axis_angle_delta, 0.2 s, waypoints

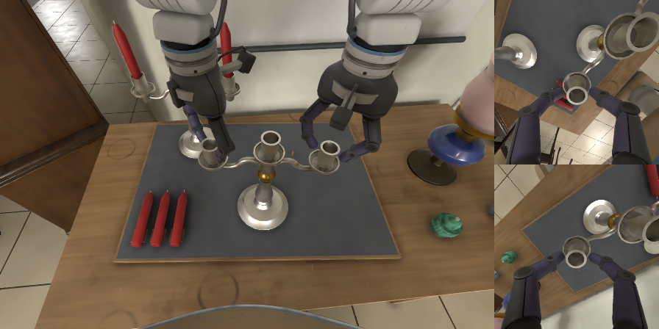R 345 -142 235, -1 0 -100, 55 84 0, 38, tips 0 -27 146, 0 27 147. L 355 57 234, 0 -1 -100, -80 -61 1, 38, tips 0 28 146, 0 -27 146. Base. Head -1 54. Camera 99 -2 530, 59 -1 -81, -1 -100 0

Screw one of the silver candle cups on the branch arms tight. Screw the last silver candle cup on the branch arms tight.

right position: -0.1 0.0 0.0; rotation: 0.00 -0.01 1.00 28.5; gripper: 3.8; thumb: 0.0 0.0 0.0; index: 0.0 0.1 0.0
left position: -0.1 0.0 -0.1; rotation: 0.00 0.00 1.00 28.1; gripper: 3.8; thumb: 0.0 0.1 0.0; index: 0.0 0.0 0.0
base: 0.0 0.0 0.0
